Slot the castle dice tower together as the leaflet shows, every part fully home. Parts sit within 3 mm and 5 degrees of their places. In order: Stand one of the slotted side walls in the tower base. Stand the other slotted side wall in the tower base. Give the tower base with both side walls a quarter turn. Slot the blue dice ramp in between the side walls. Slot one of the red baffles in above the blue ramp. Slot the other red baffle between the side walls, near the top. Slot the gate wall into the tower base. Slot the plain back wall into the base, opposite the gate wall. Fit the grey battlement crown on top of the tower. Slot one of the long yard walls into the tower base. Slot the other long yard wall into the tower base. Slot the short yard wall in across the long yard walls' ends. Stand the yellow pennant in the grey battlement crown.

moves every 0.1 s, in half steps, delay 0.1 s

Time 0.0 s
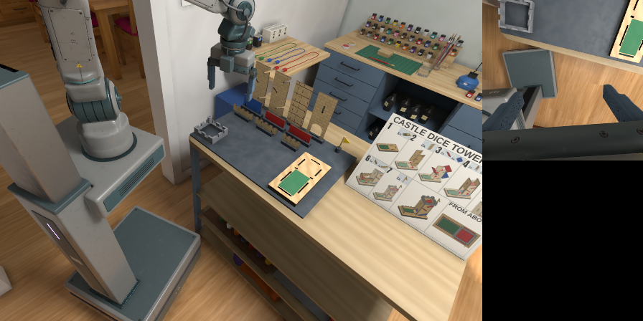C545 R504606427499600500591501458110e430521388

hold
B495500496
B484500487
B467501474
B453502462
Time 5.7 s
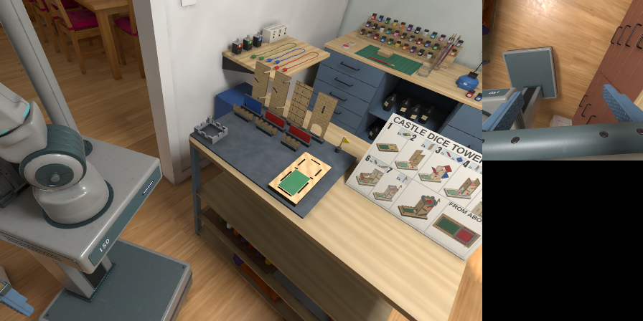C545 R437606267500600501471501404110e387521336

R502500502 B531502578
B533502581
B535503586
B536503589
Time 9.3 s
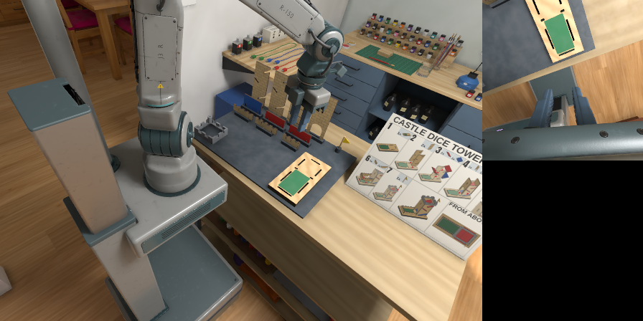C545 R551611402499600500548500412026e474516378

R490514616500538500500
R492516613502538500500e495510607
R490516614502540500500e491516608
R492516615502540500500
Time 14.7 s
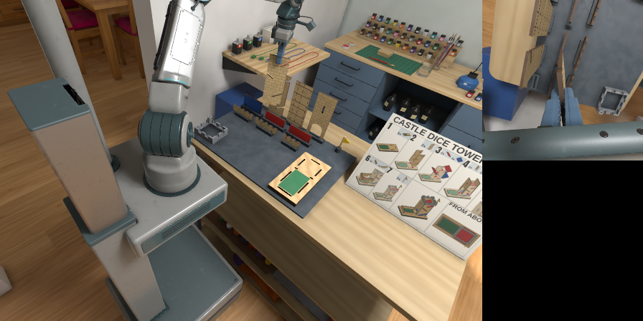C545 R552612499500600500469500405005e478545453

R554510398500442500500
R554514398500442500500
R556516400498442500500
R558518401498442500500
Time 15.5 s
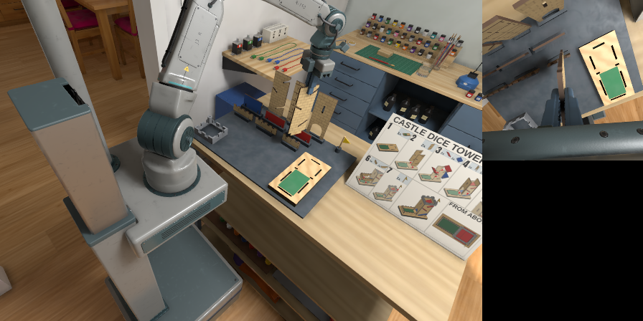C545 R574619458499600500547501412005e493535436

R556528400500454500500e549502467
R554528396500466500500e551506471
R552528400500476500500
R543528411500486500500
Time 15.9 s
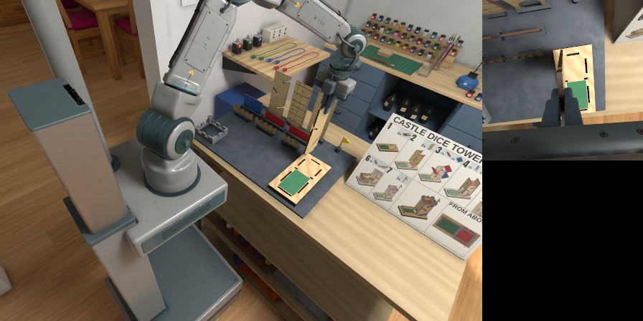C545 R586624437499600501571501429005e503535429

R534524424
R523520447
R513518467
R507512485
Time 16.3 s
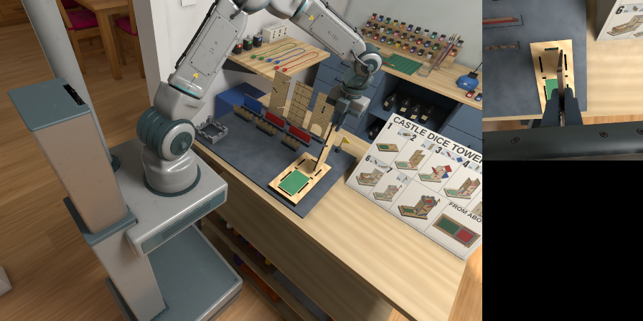C545 R592629424499600501574501432005e511537425

hold
hold
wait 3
R500504500
R500508500
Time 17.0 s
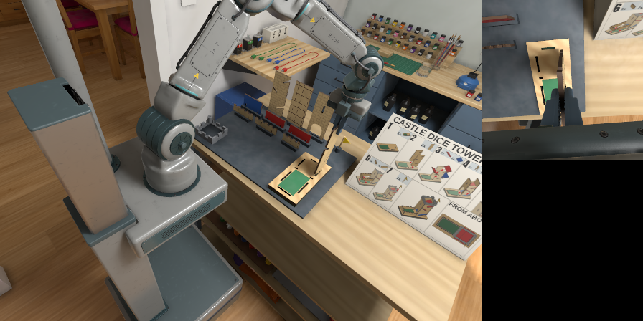C545 R593630423499600500574501432005e512537425

R500512500
R500510500
R500510498
R500508498
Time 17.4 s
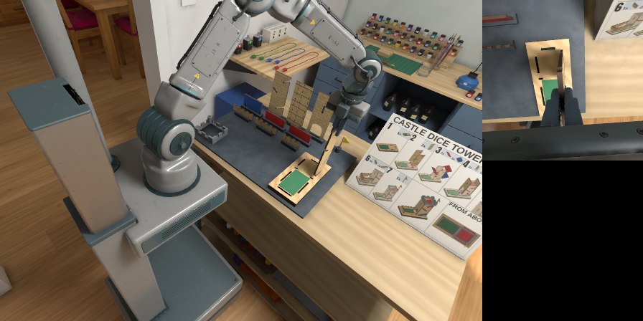C545 R593632423499600500573501432005e513538425

R500510500
R500510500498500500500
R500510500
R500510500
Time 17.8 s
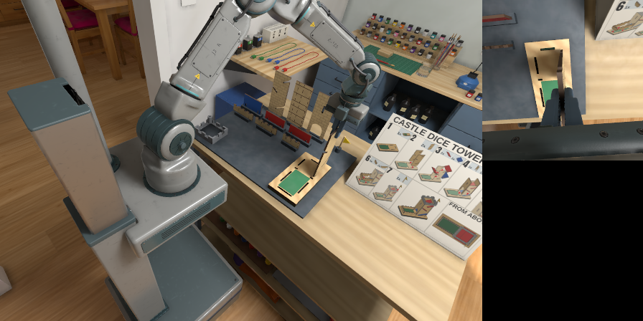C545 R593634423499600500574501432005e514539425

R500510498
R500508498
R500504498
hold
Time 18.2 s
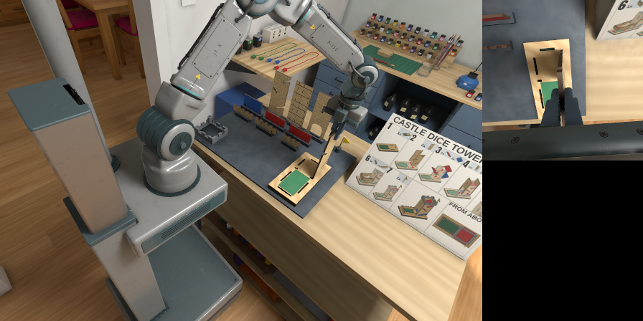C545 R593636423499600500574501432005e514539426

R500502500
hold
R500504500500500500513
hold
hold
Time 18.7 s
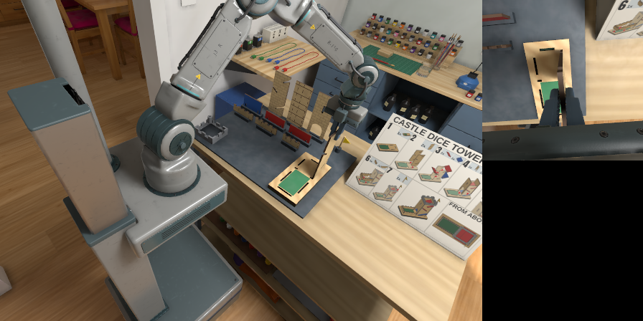C545 R593637423499600500574501432018e515539426

hold
R500496500
R500482500
R500466500500500500508
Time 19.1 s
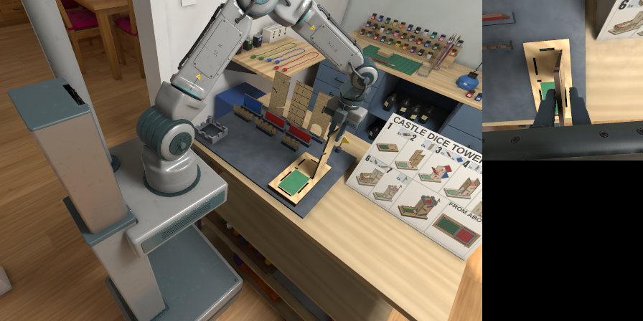C545 R593637423499600500574501432018e515539426

R500456500
R498458504
R494464517
R488474535500504500500e479494514
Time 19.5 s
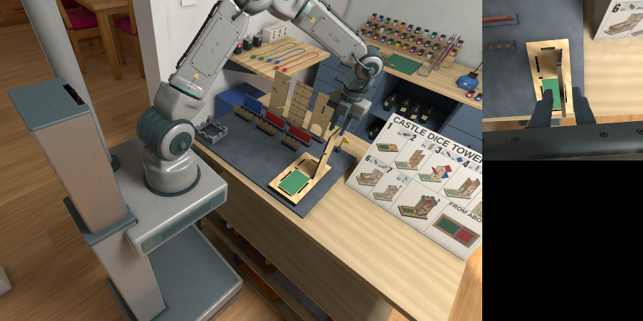C545 R593629423500600500574501432026e512537424

R478480559500512500500e473498527
R472484579500520500500
R466486594500534500500
R464490600500548500500
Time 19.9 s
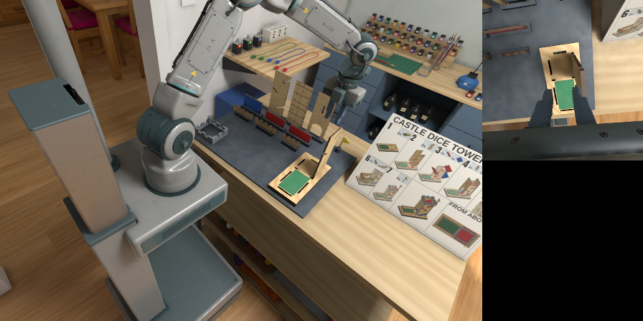C545 R589625433500600500568501427026e507536428

R462496602500556500500
R464498600500562500500
R466500598500564500500
R468504598500564500500e472532557
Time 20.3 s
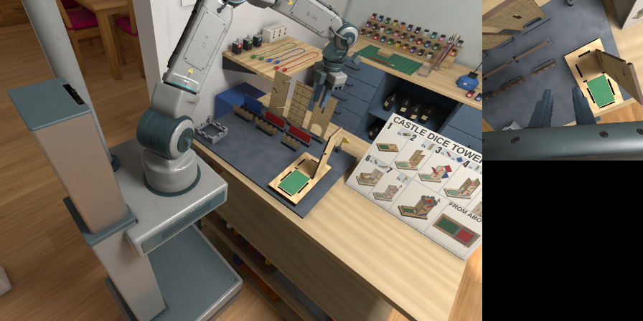C545 R581623454500600500537500407026e500538437

R468510600500564500500e472538557
R468512600500564500500e476540555
R470510598500564500500e479540550
R470510598502564500500e481542548
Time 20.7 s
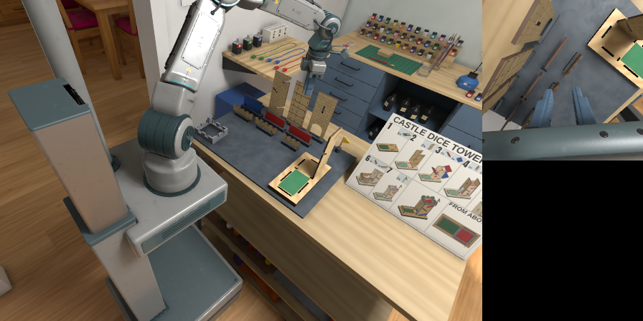C545 R575624474500600500493500400026e494545448

R470508600502564500500e483544546
R468506602502562500500e486546544
R469502604500554500500e492546539
R468504602500542500500e498548534
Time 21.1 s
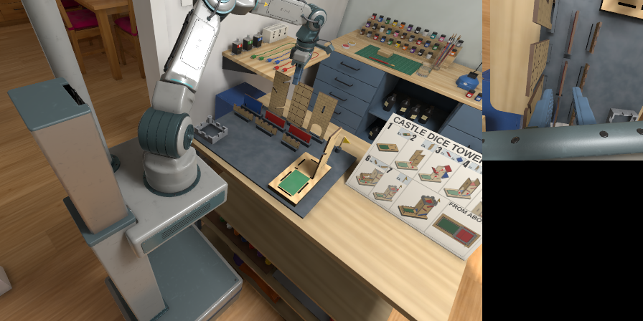C545 R569626494500600500450500413026e490554458

R471504591502528500500e501544528
R474506577502516500500
R481508552
R489510533
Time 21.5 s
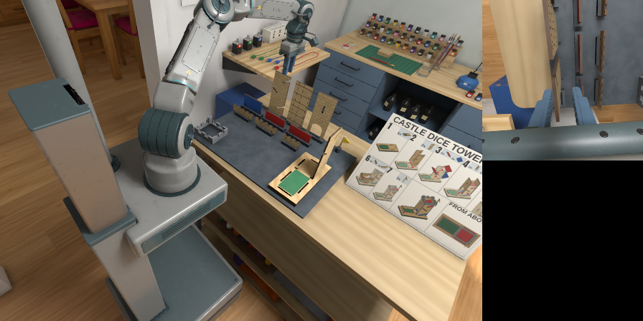C545 R562627513500600500433500426026e490563464

R495508515
hold
hold
hold
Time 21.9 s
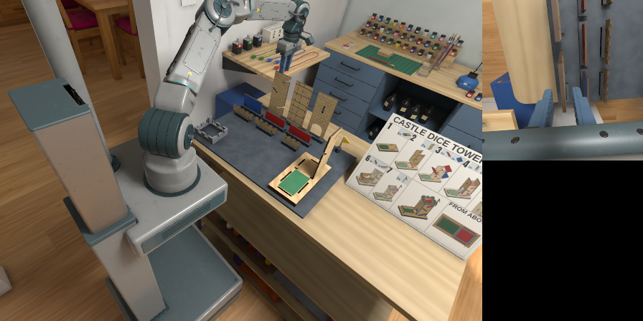C545 R561628518500600500432500427026e491566465

R500510500
R502520500
R500530500
R502532500500502500500
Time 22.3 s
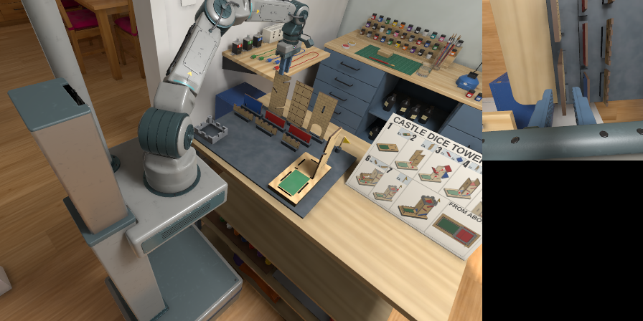C545 R561631518500600500432500426026e491566465

R500530500
R500524500
R500516500
R500508500500500500474
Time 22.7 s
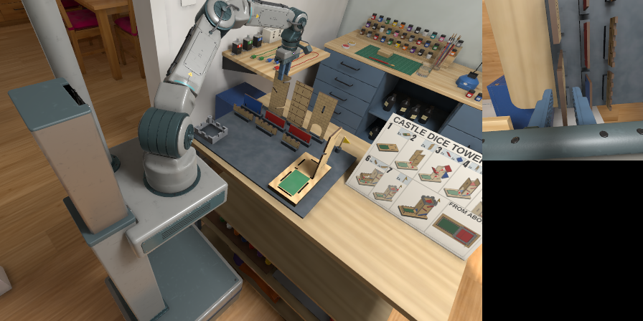C545 R561636518500600500432500427026e490568467

hold
hold
hold
R500498500
R500482500
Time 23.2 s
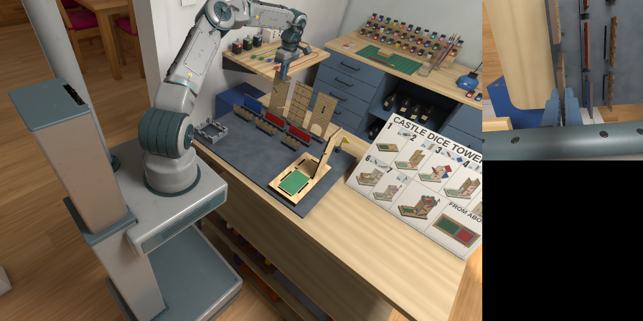C545 R561637518500600500432500427005e490569467

R500462498
R499444488
R498436476500498500500
R495432448500490500500e475448476
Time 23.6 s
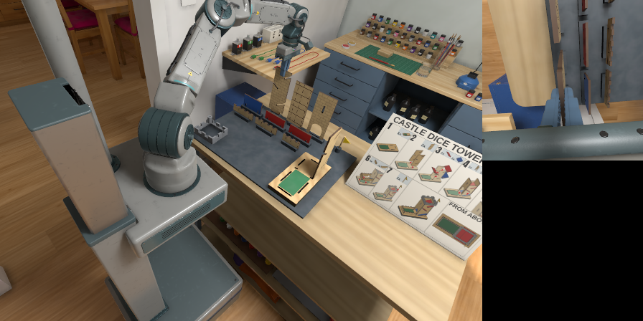C545 R561631517500600500432500427005e490566465

R496436422500480500500
R502448401500464500500
R511462394500448500500
R519478395498436500500
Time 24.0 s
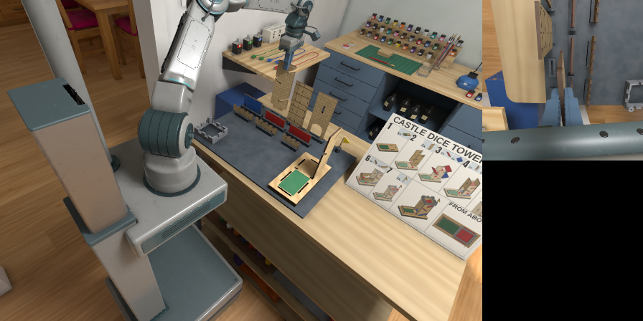C545 R560618503500600501442501418005e485553458

R524488399498430500500
R530496402498428500500e515458454
R534502402500428500500e522464456
R536508404500428500500
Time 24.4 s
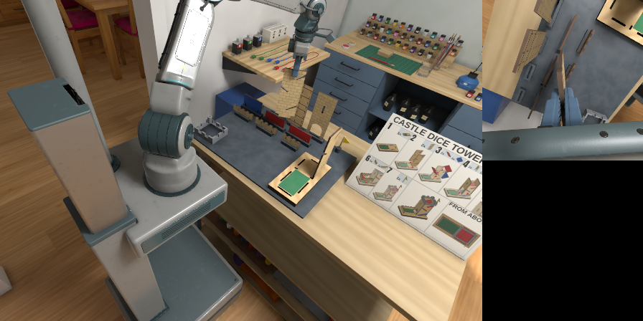C545 R565616482500600500486500401005e486542448

R536512404500428500500
R536518404498428500500
R534522404498430500500
R530528402500434500500
